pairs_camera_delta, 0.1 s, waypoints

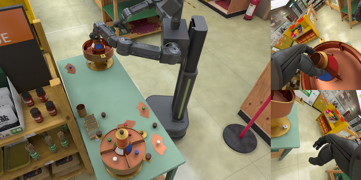R -164 -536 1847, -1 67 74, -96 -20 18, 34, tips 12 16 104, 20 62 105, 5 63 106, -8 34 56, -18 32 50. L -303 -387 1606, 4 63 78, 73 51 -45, 55, tips 15 -8 105, 20 -78 107, 3 -73 106, -9 -36 47, -18 -35 42. Base. Camera 1170, 1 -68 -74

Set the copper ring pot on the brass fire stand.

R: position x=+1 y=+0 z=-1 rotation rx=+0.0 ry=+0.1 rz=+0.3 grip=-1 thumb thumb_x=+0 thumb_y=+0 thumb_z=+0 index index_x=+0 index_y=+0 index_z=+0 middle middle_x=+0 middle_y=+0 middle_z=+0 little little_x=+0 little_y=+1 little_z=+0 | L: position x=-4 y=-15 z=+12 rotation rx=-0.1 ry=-1.8 rz=-0.9 grip=-14 thumb thumb_x=+3 thumb_y=-46 thumb_z=-16 index index_x=-2 index_y=+22 index_z=+0 middle middle_x=+1 middle_y=+26 middle_z=-8 ring ring_x=+0 ring_y=+1 ring_z=+1 little little_x=+1 little_y=+2 little_z=+1 | base forward=+0 left=+0 turn_left=+0.0
